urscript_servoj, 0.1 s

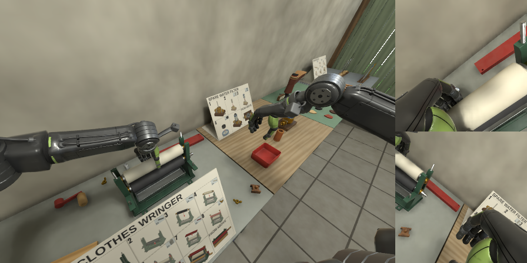R joints 107 84 -91 116 93 -66 8, 434 -341 335, 0 0 -100, 91 41 0, 35, tips 15 22 124, 21 72 125, 4 72 125, -13 73 122, -28 75 109. L joints 95 22 -104 97 65 -81 102, 512 57 194, -15 -7 -99, -91 -37 17, 42, tips 16 -19 124, 21 -76 125, 4 -76 125, -12 -77 122, -28 -83 110. Torso joints 473. Base. Head -14 40. Camera 107 -23 670, 75 -19 -64, -25 -97 0
servoj([1.8643, 1.4689, -1.5967, 2.0178, 1.6248, -1.1551, 0.1467]) # right
rq_move(162) # right
set_thumb([0.015, 0.022, 0.124]) # right
set_index([0.021, 0.072, 0.125]) # right
set_middle([0.004, 0.072, 0.125]) # right
set_ring([-0.013, 0.073, 0.122]) # right
set_little([-0.028, 0.075, 0.109]) # right
servoj([1.6502, 0.3766, -1.8148, 1.6901, 1.1385, -1.4192, 1.7806]) # left
rq_move(143) # left
set_thumb([0.016, -0.019, 0.124]) # left
set_index([0.021, -0.076, 0.125]) # left
set_middle([0.004, -0.076, 0.125]) # left
set_ring([-0.012, -0.077, 0.122]) # left
set_little([-0.028, -0.083, 0.110]) # left
set_torso([0.473])
set_base([0.000, 0.000, 0.0000])
set_head([-0.2498, 0.6896])

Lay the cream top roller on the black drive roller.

servoj([1.8640, 1.4706, -1.5970, 2.0200, 1.6244, -1.1547, 0.1470]) # right
set_middle([0.004, 0.071, 0.125]) # right
servoj([1.6177, 0.3726, -1.8308, 1.6817, 1.1027, -1.3970, 1.7959]) # left
rq_move(181) # left
set_thumb([0.019, -0.066, 0.103]) # left
set_index([0.021, -0.048, 0.117]) # left
set_middle([0.004, -0.061, 0.121]) # left
set_ring([-0.012, -0.069, 0.120]) # left
